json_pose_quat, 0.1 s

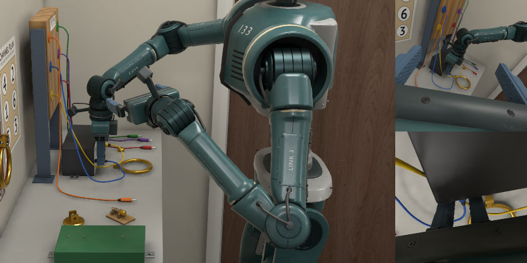R 473 -228 47, 1 0 -100, 2 -100 0, 21. L 364 84 329, 42 -90 -7, -89 -43 17, 110. Base. Camera 307 1507 763, -6 -94 -34, -100 5 4
{"right": {"position": [0.473, -0.228, 0.047], "rotation": [0.001, -1.000, -0.009, -0.007], "gripper": 0.021}, "left": {"position": [0.364, 0.084, 0.329], "rotation": [0.415, 0.649, -0.337, 0.542], "gripper": 0.110}, "base": [0.000, 0.000, 0.000]}

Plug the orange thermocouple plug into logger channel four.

{"right": {"position": [0.472, -0.228, 0.055], "rotation": [0.003, -1.000, -0.009, -0.012]}}
